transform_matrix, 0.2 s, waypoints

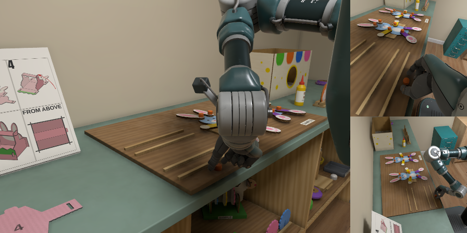R 353 -46 30, 50 0 -86, -1 -100 0, 17, tips 15 24 125, 15 69 125, 6 43 74, -10 40 66, -21 39 60. Base. Camera 19 417 312, 69 -66 -30, -69 -72 1
matrix: 0.864 -0.008 0.504 0.353 -0.008 -1.000 -0.003 -0.046 0.504 -0.002 -0.864 0.030; gripper: 0.017; thumb: 0.015 0.024 0.125; index: 0.015 0.069 0.125; middle: 0.006 0.043 0.074; ring: -0.010 0.040 0.066; little: -0.021 0.039 0.060
base: 0.000 0.000 0.000

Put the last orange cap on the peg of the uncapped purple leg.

matrix: 0.865 -0.008 0.501 0.353 -0.005 -1.000 -0.007 -0.046 0.501 0.003 -0.865 0.026; thumb: 0.016 0.024 0.125; index: 0.015 0.068 0.125; little: -0.022 0.039 0.059
